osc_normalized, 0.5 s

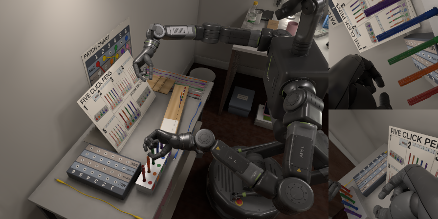R 629 92 1058, -44 72 -53, 89 42 -17, 4, tips 15 33 124, 16 61 125, 6 43 75, -10 40 66, -21 39 60. L 580 408 961, 75 61 -28, -63 77 -1, 3, tips 18 -34 106, 18 -60 108, 6 -43 74, -10 -40 66, -21 -39 59. Base. Camera 441 916 1695, 10 -71 -70, -99 -14 0

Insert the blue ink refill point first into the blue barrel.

[0.000, 0.000, 0.000, 0.000, 0.000, 0.000, 0.91, 0.000, 0.000, 0.000, 0.000, 0.000, 0.000, 0.000, 0.000, 0.000, 0.000, 0.000, 0.000, 0.000, 0.000, 0.000, -0.148, -0.684, 0.096, 0.001, 0.006, -0.467, 0.94, 0.000, 0.000, 0.000, 0.000, 0.000, 0.000, 0.000, 0.000, 0.000, 0.000, 0.000, 0.000, 0.000, 0.000, 0.000, 0.000, 0.000, 0.000]
